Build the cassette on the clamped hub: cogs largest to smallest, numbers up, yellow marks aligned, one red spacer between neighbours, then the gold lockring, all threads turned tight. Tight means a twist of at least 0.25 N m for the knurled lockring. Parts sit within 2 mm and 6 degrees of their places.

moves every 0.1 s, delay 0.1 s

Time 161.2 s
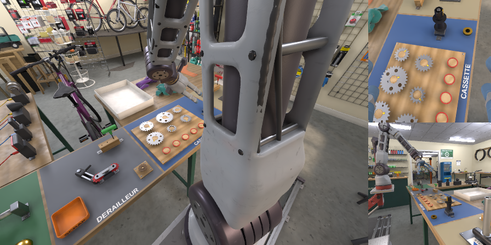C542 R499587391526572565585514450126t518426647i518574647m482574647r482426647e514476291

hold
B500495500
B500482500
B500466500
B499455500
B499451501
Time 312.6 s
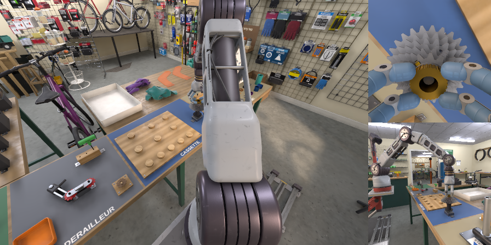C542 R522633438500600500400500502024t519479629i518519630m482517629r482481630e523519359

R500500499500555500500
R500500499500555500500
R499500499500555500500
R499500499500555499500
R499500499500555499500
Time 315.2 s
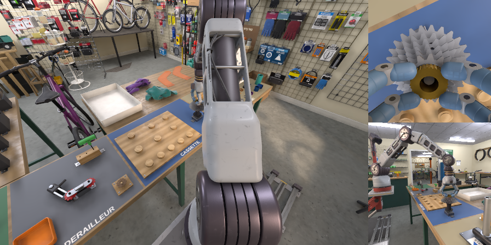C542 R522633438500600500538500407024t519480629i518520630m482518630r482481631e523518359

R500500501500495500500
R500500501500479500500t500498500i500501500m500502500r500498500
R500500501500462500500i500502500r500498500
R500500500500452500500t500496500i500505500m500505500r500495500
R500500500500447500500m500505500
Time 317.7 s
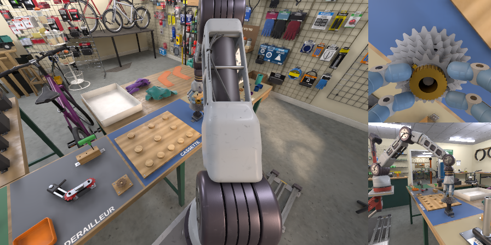C542 R522633438500600500405500468036t518474630i518526631m482525631r482475631e523518359

R500501500500445500500
R500500500500446500500
R500499500500449500500
R500500500500456500500t500502500i500498500m500498500r500502500
R500500500500472500500t500505501i500495500m500495500r500505500
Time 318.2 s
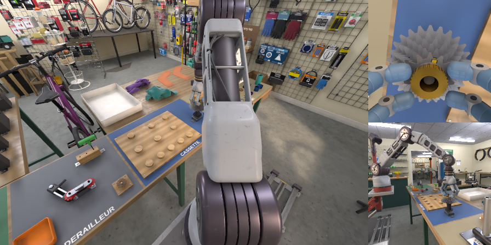C542 R522633438500600500465500406035t518474630i518526631m482525631r482475631e523518359

R500500500500489500500i500495500m500495500r500505500
R500500500500499500500t500504500i500495500m500495500r500505500
R500500500500505500500i500495500m500496500r500505500
R500500500500517500500t500499499i500498499m500498499r500502499
R500500500500529500500t500501498i500495497m500495497r500504497
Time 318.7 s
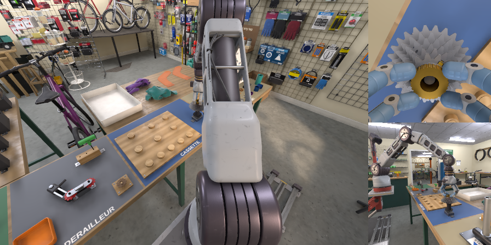C542 R522633438500600500470500405026t518478631i518520631m482519631r482481631e523518359

R500500500500541500500t500504497i500493496m500493496r500507496
R500500500500550500500i500493496
R500500500500554500500i500492496r500508496
R500500500500555499500t500506497i500491495m500492496r500509495
R500500499500555499500i500490495m500491496r500511495
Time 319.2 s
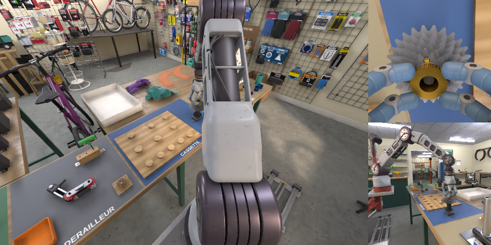C542 R522633438500600500406500465026t518478630i518520630m482518630r482481630e523519359

R500500499500555500500t500507497i500489495r500511494
R500500499500555500500
R500500499500555500500
R499500499500555500500
R499500499500555500500
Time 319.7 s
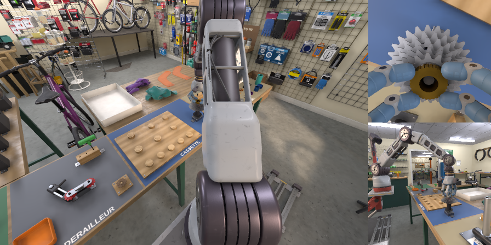C542 R522633438500600500422500563026t518478630i518520630m482518630r482481630e524519359

R499500499500555499500
R498500499500554499500
R498500499501546500500
R498500499501535500500
R498500499500520500500
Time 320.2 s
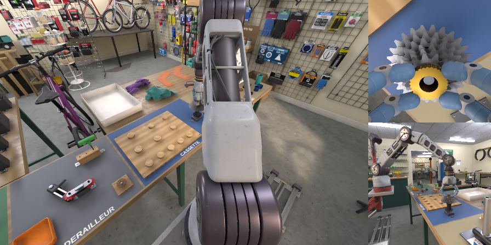C542 R522633438500600500495500600026t518478630i518520630m482518630r482481630e524519359

hold
hold
R497500500500509500500t500509496i500486493m500488494r500514492
R497500500500519500500t500514492i500479487m500481488r500521486
R497500500500522499500t500515492i500477486m500479488r500523485
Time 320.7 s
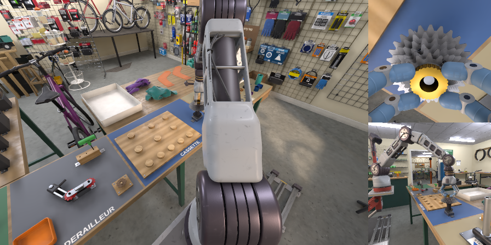C542 R522633438499600500516500599026t518478630i518520630m482518630r482481630e524519359

R497500500500522499500m500479487
R497500500500522500500
R497500500500522500500m500478487
R497500500500522500500i500476485
R497500501500522500500
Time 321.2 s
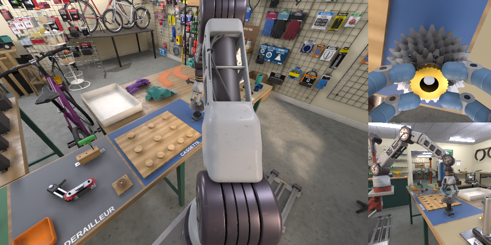C542 R522633438500600500555500583026t518478630i518520630m482518630r482481630e524518359

R497500501500522500500
R497500501500522500500
R497500501500522500500
R497500501500522500500
R497500501500522500500
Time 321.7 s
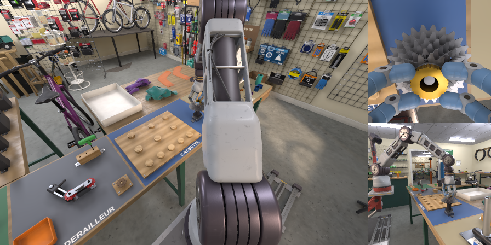C542 R522633438500600500585500553026t518478630i518520630m482518630r482481630e524518359

R497500501500522500500
R498500501500522500500
R498500501500522500500
R498500501500522500500
R498500502500522500500
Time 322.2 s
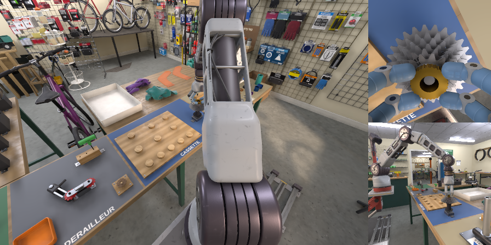C542 R522633438500600500599500515026t518478630i518520630m482518630r482482630e524518359

R498500502500523500500
R498500502500523500500
R498500502500523500500
R498500502500523500500
R499500502500523500500
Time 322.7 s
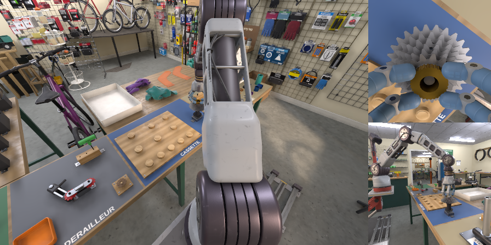C542 R522633438500600500595500469026t518478630i518520630m482518630r482482630e524518359

R499500502500523500500
R499500502500523500500
R499500502500523500500
R499500502500523500500
R499500501500522500500
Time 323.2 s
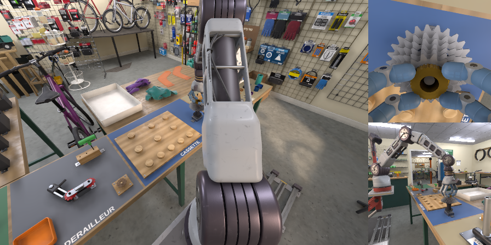C542 R522633438500600500575500434026t518478630i518520630m482518630r482482630e524518359

R499500501500517500500
R499500501500512500500
R500500501500510500500
R500500501500509500500
R500500501500509500500
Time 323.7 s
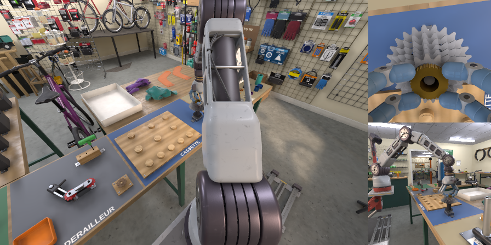C542 R522633438500600500559500419026t518478630i518521630m482518630r482482630e523518359

R500500501500509500500
R500500501500510500500
R500500501500510500500
R500500501500510500500
R500500501500509500500
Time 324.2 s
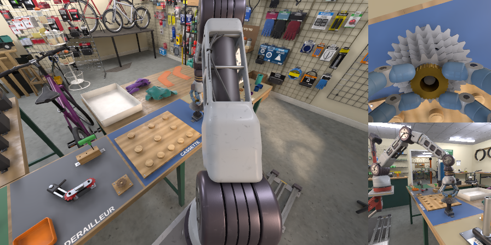C542 R522633438500600500549500413026t518478630i518521630m482517630r482482630e523518359

R500500501500509501500i500475484m500480488r500522484
R500500501500510501500
R500500501500510500500
R500500501500510500500
R501500501500510501500
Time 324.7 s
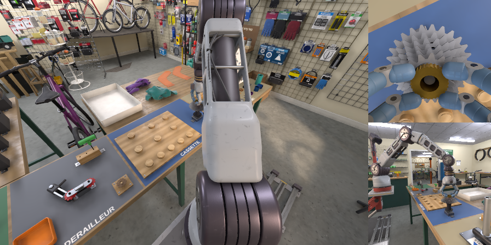C542 R522633438501600500536500407027t518478630i518521630m482517630r482483630e523518359

R501500501500510501500
R501500501500510500500
R500500500500498500500
hold
hold
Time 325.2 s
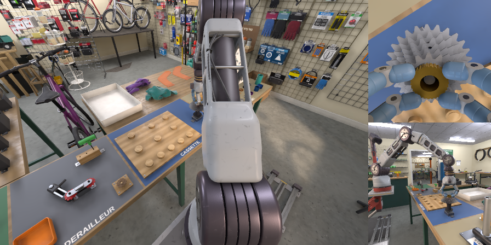C542 R521633438501600500532500405027t518478630i518521630m482516630r482483630e523518359

hold
hold
R501500500500504501500
R500500500500508500500
R500500500500506500500
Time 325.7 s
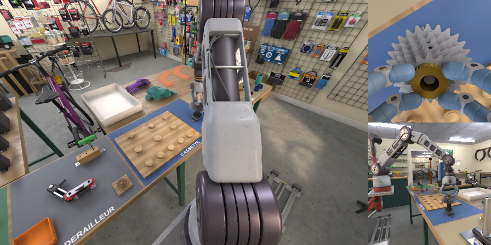C542 R521633438501600501526500403027t518478630i518521630m482516629r482483630e523518358

hold
R501500500500503501500
hold
Rt501512494i500480488m500486492r500516489
Rt500504498i500492497m500495498r500506497
R501499500499503501500t500499500i500500501m500501500r500499500
R501496501i500501500
